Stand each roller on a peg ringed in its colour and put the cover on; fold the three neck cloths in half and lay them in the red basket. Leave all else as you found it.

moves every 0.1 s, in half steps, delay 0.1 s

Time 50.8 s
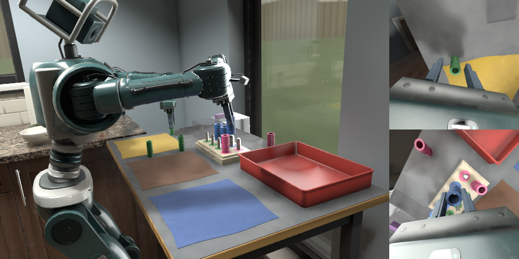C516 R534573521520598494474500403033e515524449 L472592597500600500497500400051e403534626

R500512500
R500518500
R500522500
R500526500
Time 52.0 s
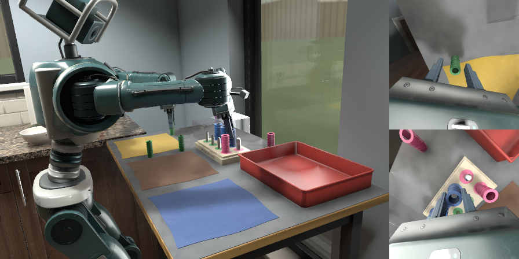C516 R534585521520598495474500403033e515529449 L472592597500600500497500400051e403534626

hold
hold
R500502500500500500509
hold
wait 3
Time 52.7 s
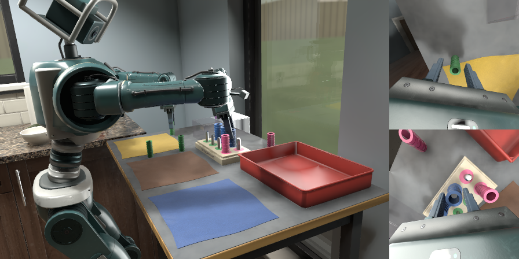C516 R534585521520598495474500403042e515530449 L472592597500600500497500400051e403534626

hold
R500486500
R502470500
R506448501500498500500
R514434503500494498504
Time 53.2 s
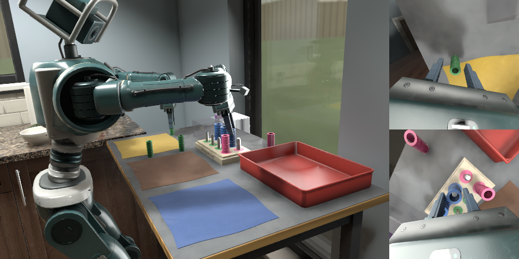C516 R534581521520598495474500403042e515528449 L472592597500600500497500400051e403534626

R539448507500484496500
R563474511500474496503
R575492513500470496500
R578498515501470494503
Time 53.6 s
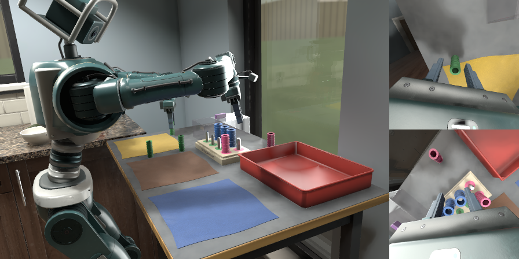C516 R544571523523597498488500401049e514523451 L472592597500600500497500400051e403534626

R578500515501470492500
R577502513499470492503
R575512513499470494500
R571524514501472494500
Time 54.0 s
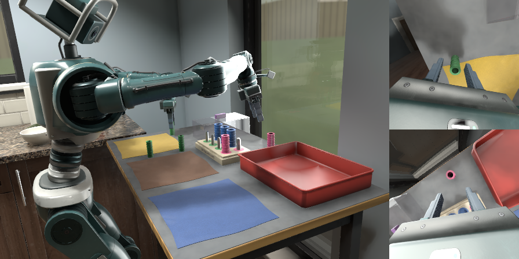C516 R561571526528596503511500401055e514524456 L472592597500600500497500400051e403534626

R555548511501478494500
R535570507500486496500
R518576504500492498500
R506568501
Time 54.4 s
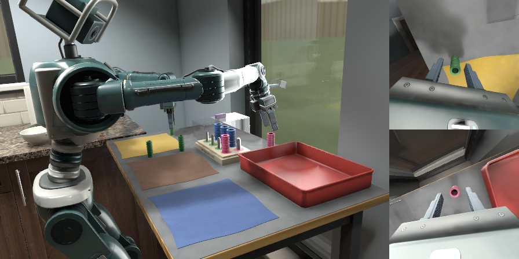C516 R572583528529595508525500403055e513529462 L472592597500600500497500400051e403534626

R500550500
R500530498
R500512500
hold
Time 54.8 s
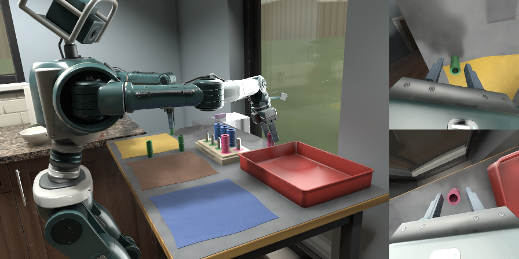C516 R572592528530595508526500403055e513535463 L472592597500600500497500400051e403534626

hold
R500500500500500500497
hold
R500500500500500500497
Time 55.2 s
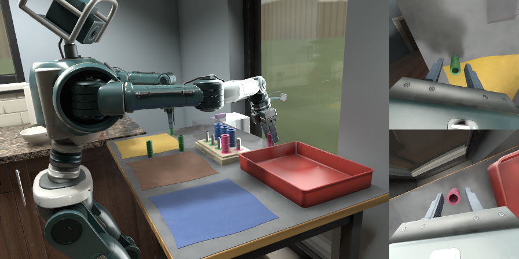C516 R572593528530595508526500403052e513535462 L472592597500600500497500400051e403534626

hold
R500500500500500500497
hold
R500500500500500500497
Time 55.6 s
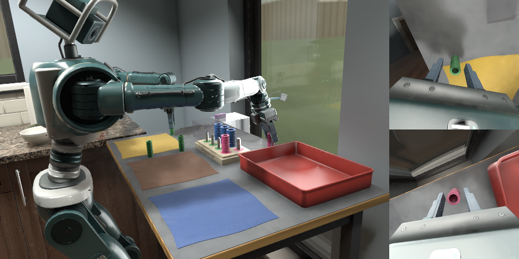C516 R572593528530595508526500403046e513535462 L472592597500600500497500400051e403534626

hold
R500500500500500500497
hold
R500500500500500500497
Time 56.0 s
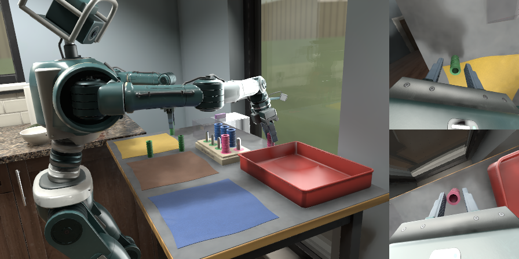C516 R572593528530595508526500403040e513535462 L472592597500600500497500400051e403534626

hold
R500500500500500500497
hold
R500500500500500500497
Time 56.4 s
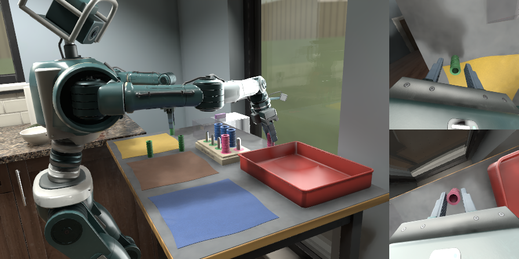C516 R572593528530595508526500403034e513535462 L472592597500600500497500400051e403534626

hold
R500500500500500500497
hold
R500500500500500500497
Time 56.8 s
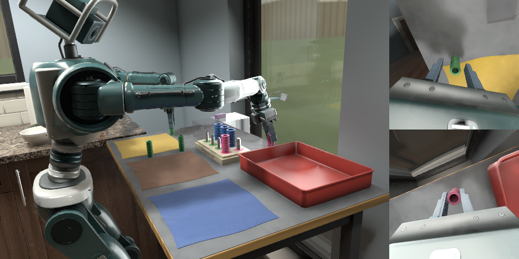C516 R572593528530595508526500403028e513535462 L472592597500600500497500400051e403534626

hold
R500500500500500500497
R500500500500500500497
R500500500500500500497
R500500500500500500497
hold
R500498500
R500488500500500500497
R500474500
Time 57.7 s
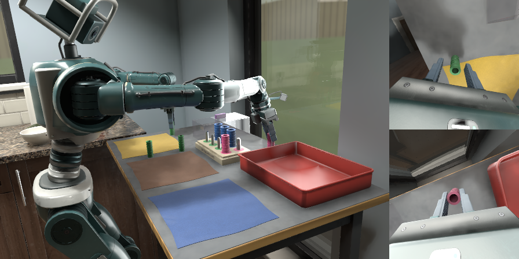C516 R572592528530595508526500403027e513535462 L472592597500600500497500400051e403534626

R500452500
R498432500
R496422498500502500500
R492422497500504500500
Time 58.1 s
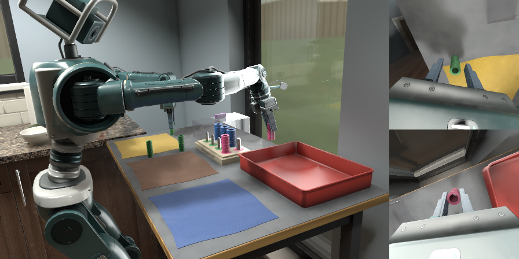C516 R572580528530595508526500403027e513530462 L472592597500600500497500400051e403534626

R477434488500512500500
R460452477500522500500
R451472470500528500500
R449490470498528500500
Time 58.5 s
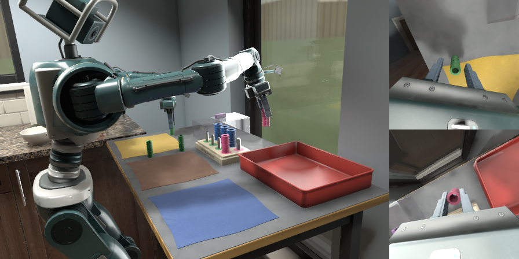C516 R566567525531595505514500401027e513522457 L472592597500600500497500400051e403534626

R449498470498528500500
R449500470500530502500
R447500471500530502500
R447500473500528500500
